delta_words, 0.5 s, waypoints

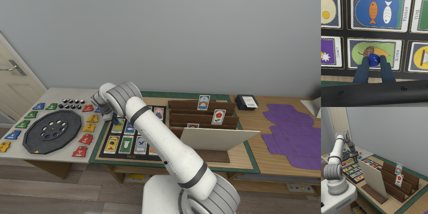R -302 739 527, 18 98 0, 8 -1 -100, 20. Base. Head 0 48. Camera 803, 0 74 67, 100 0 0

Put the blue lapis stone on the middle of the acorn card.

R down 13 tipaway 1 close 10 B500500500 E501500
